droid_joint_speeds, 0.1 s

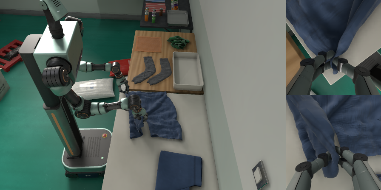R joints 7 -8 100 2 -94 7, 503 -158 126, 22 16 -96, 97 -12 20, 0, tips 0 -8 145, 12 4 146, -12 5 147. L joints -19 0 107 14 -72 42, 376 183 30, 28 -23 -93, -71 -71 -4, 0, tips 0 6 145, 12 -5 148, -12 -7 144. Torso joints 832. Base. Camera 468 -1024 1336, 3 67 -74, 100 -3 1

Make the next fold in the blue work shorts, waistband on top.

[-0.10, 0.00, 0.24, 0.05, -0.05, -0.01, 1.00, 0.000, 0.000, 0.000, 0.000, 0.000, 0.000, 0.000, 0.000, 0.000, -0.01, 0.00, 0.05, 0.00, -0.03, 0.01, 1.00, 0.000, 0.000, 0.000, 0.000, 0.000, 0.000, 0.000, 0.000, 0.000, 0.001, 0.000, 0.000, 0.00]
